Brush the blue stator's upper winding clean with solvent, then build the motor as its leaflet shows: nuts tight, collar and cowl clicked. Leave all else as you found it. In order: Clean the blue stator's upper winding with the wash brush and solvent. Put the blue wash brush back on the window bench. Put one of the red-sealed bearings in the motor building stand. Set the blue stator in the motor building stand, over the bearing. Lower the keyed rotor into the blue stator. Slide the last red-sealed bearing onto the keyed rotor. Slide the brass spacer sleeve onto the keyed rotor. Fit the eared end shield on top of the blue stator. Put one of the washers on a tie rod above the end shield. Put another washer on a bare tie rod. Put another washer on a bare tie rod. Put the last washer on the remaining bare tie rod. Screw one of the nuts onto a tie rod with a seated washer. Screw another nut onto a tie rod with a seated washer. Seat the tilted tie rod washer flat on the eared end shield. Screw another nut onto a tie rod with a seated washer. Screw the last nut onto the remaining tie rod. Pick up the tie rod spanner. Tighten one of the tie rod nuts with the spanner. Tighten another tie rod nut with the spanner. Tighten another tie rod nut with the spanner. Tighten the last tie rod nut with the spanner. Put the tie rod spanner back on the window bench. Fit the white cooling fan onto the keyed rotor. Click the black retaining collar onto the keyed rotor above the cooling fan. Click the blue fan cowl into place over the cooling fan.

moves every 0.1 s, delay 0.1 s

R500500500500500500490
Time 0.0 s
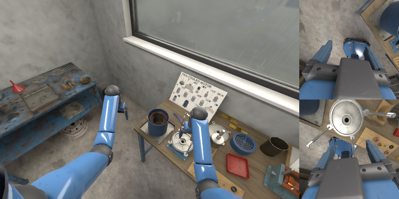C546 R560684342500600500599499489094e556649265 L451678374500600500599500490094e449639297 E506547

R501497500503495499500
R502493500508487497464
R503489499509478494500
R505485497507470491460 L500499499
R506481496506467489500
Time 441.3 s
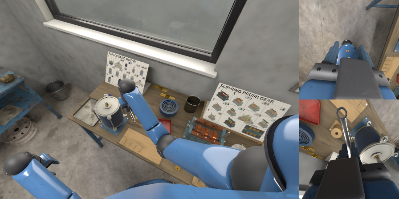C553 R469667355492599511411498454013e521639290 L375684278486599510559500581058e445653228 E487553

R475506469499494499500
R467507461498492499500
R467508461498490498500
R473509466497489498500
R485510478495491496500
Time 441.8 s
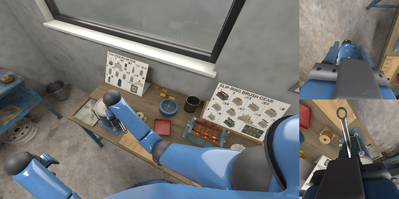C552 R454671337494600507419499442013e514639284 L375684278486598510559500581058e444653229 E487553

R496509489494495494500
R501505496495498496500
hold
R501499500500500500500
hold
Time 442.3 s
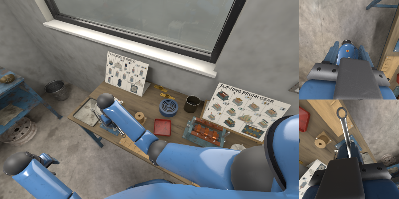C553 R451674332500600499423500437013e510638283 L375684278486599510559500581058e444653228 E487553

hold
R501500498
R503500497501502500500
R504500496
R502502496500503500500
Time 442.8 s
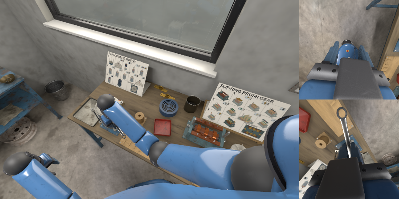C553 R452674331500600501422500438013e511638283 L375684278486599510559500581058e444653228 E487553

R499503497500504500500
R497503499
R497503500500501500500
hold
R500500501
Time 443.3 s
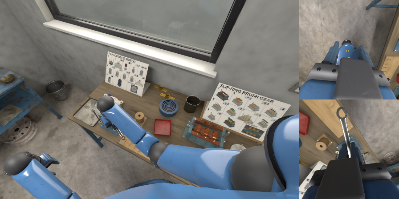C553 R451676331500600501419500441013e512639282 L375684278486599510559500581058e444653228 E487553

hold
hold
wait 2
R500500499
hold
R500499499
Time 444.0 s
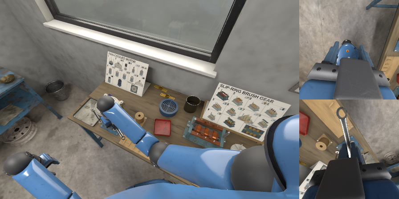C553 R451676331500600501419500441013e512639282 L375684278486599510559500581058e444653228 E487553

hold
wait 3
R500500501499500499500
R499500502
R498500502500501500500
R497500502
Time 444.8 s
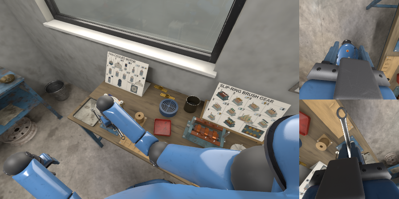C553 R451676331501600500419501441013e511638283 L375684278486599510559500581058e444653228 E487553

R496499502500502501500
R494499503
R493500505500502500500
R492500506501502500500
R498501502500500500500
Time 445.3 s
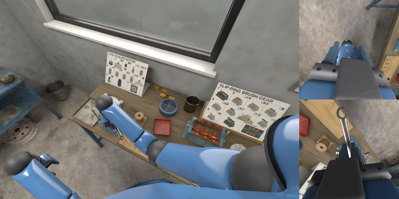C552 R449676332502600499417500444013e509637284 L375683278486598510559500581058e444653229 E487553

R499500503501499501500
hold
hold
hold
hold
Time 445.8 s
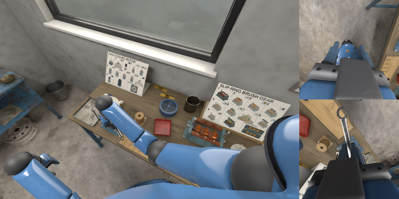C552 R450676331502600499417501444013e510637284 L375683278486598510559500581058e444653229 E487553

R498499503
R499498503502499502500
R501496503503498503500
R502495503503498503500
R501496503502499502500
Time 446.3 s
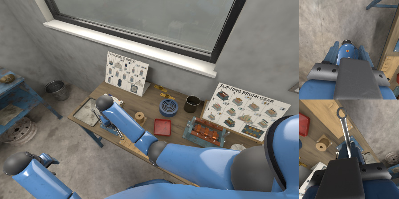C553 R451676331500600500418500442013e511638283 L375684278486599510559500581058e444653228 E487553

R499497503
R497498503
R496498504
R494499505501501501500
R493499506501502501500
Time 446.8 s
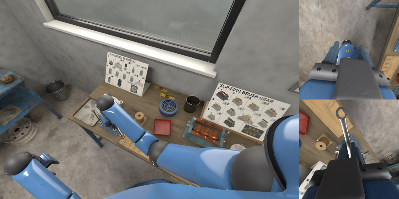C552 R450676332500600500419500441013e510638283 L375683278486598510559500581058e444653229 E487553

R491499507501503502500
R490499508502503502500
R498501503500500500500
R499500504501499501500
R499501504
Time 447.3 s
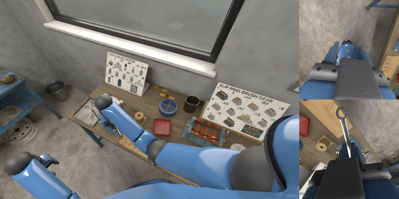C552 R449675332501600499417500444013e509637285 L375683279486598510559500581058e443653229 E487553

hold
hold
hold
R498499505502500501500
R500498505503499502500
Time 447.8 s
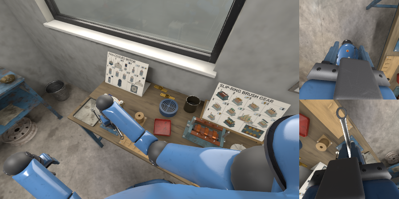C552 R450676332500600499417500444013e510638284 L375683278486598510559500581058e444653229 E487553

R501498504503498502500
R501497504
R500495503
R499495504
R498497504
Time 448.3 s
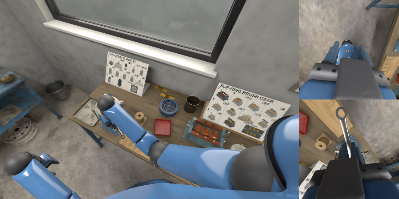C553 R451675332499600501419500441013e511638283 L375684278486599510559500581058e444653228 E487553

R497498505
R495498506
R494498506502502501500
R493499507
R492499508502502502500
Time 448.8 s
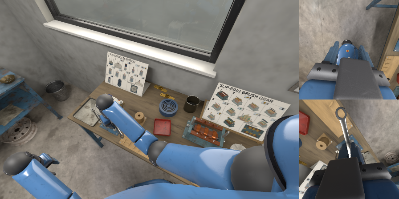C552 R450675332500600501418500442013e510638284 L375683278486598510559500581058e444653229 E487553

R503502498498500498500
hold
hold
hold
hold
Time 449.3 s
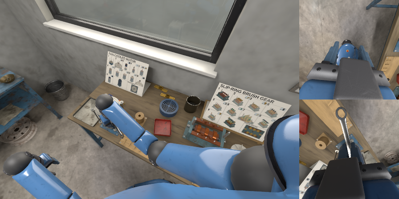C553 R450675332500600500419500442013e510637283 L375684278486599510559500581058e445653228 E487553

hold
R499501501
R499502501
R500503501500500500500
R500503501500498500500
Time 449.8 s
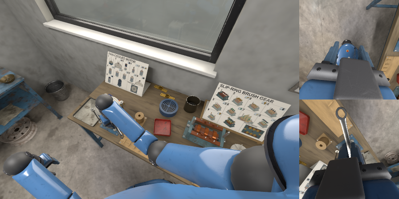C553 R450675332500600500418500442013e510637283 L375684278486599510559500581058e444653228 E487553

R500502502
R498501502
R496501501499502500500
R495501500499504500500
R496501500500504500500
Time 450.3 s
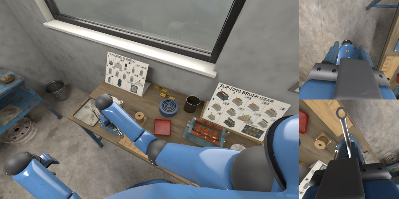C553 R449676333500600500419500442013e509637284 L375684278486598510559500581058e444653228 E487553

R498500501
R499500501
hold
hold
R496500498499507499500
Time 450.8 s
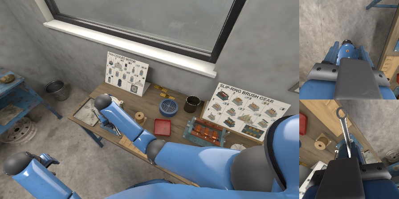C553 R448676333500600501417500445013e509636284 L375684278486599510559500581058e444653228 E487553

R491500495499516499500
R486501493499524500500
R481501493500531500500
R477501495500535500500
R476500498499536501500
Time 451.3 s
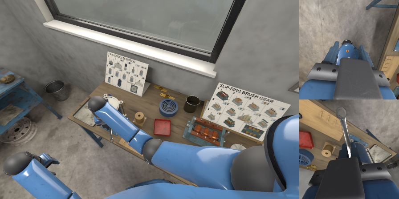C552 R441676330501600500402501482013e505634284 L375683278486598510559500581058e444653229 E487553

R475500501500535501500
R475501504500536501500
R475500508500536501500
R476500512500536502500
R477500515501537502500
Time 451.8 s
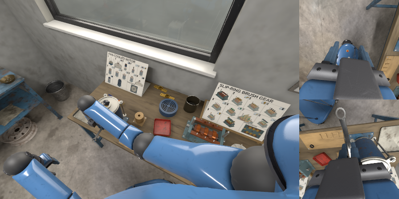C552 R430676332502600499411502545013e495626288 L375683278486598510559500581058e443653229 E487553

R478500519501537502500
R480500522501537502500
R483500525502537501500
R486500527502535501500
R489500527503533501500
